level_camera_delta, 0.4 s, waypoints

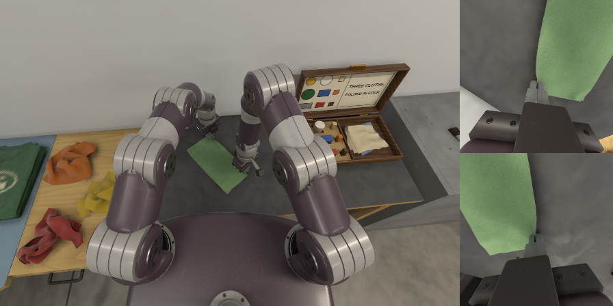R 59 813 385, 1 100 0, 74 -1 68, 2. L -89 812 547, 0 100 1, -73 0 -68, 3. Base. Head 0 60. Camera 835, 0 87 49, 100 0 0

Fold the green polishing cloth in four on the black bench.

R509505508500500500498 L508505507500500500503 B500500500
